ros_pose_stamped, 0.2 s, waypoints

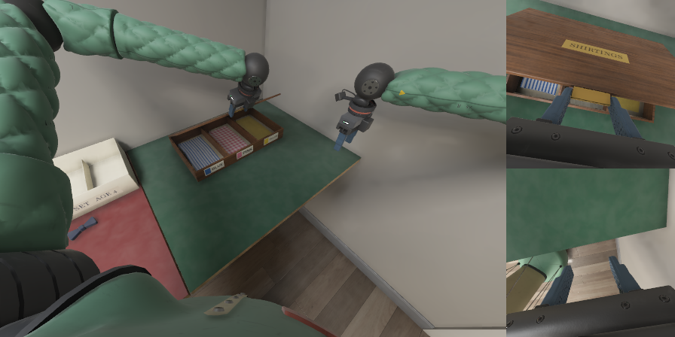R 684 -178 1032, 0 0 -100, 78 -63 0, 59. L 765 226 1058, 31 39 -87, 78 -63 0, 60. Base. Head 13 48. Camera 140 18 1440, 65 15 -74, 23 -97 0
right_pose: {position: {x: 0.6840, y: -0.1776, z: 1.0320}, orientation: {x: -0.902, y: -0.432, z: -0.001, w: 0.002}}
right_gripper: {position: 0.0588}
left_pose: {position: {x: 0.7647, y: 0.2262, z: 1.0581}, orientation: {x: -0.872, y: -0.416, z: -0.233, w: 0.110}}
left_gripper: {position: 0.0600}
base: {forward: 0.0000, left: 0.0000, turn_left: 0.000}
head: {pan: 0.232, tilt: 0.831}

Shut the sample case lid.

right_pose: {position: {x: 0.6840, y: -0.1775, z: 1.0316}, orientation: {x: -0.902, y: -0.432, z: -0.001, w: 0.002}}
left_pose: {position: {x: 0.7484, y: 0.2049, z: 1.0095}, orientation: {x: -0.868, y: -0.414, z: -0.248, w: 0.118}}
left_gripper: {position: 0.0496}
base: {forward: 0.0001, left: 0.0000, turn_left: -0.001}
